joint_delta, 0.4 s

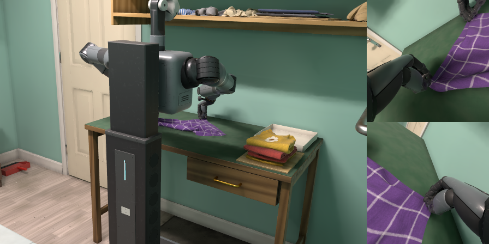R joints 72 10 -79 47 81 -36 -3, 683 110 15, 0 1 -100, 60 80 1, 0, tips 16 51 118, 24 56 123, 6 55 123, -13 54 121. L joints 46 92 -92 137 12 -63 114, 440 291 44, 0 1 -100, -91 -42 -1, 0, tips 16 -48 120, 24 -58 124, 6 -56 124, -13 -52 121. Torso joints 657. Base. Camera -1215 -900 637, 82 49 -29, 52 -85 3

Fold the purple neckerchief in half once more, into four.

R501507499511496498508500t504514493i499486495m500494498r500498500 L500500500500500500500500t504482491i499516493m500508497r500499500 B500500500
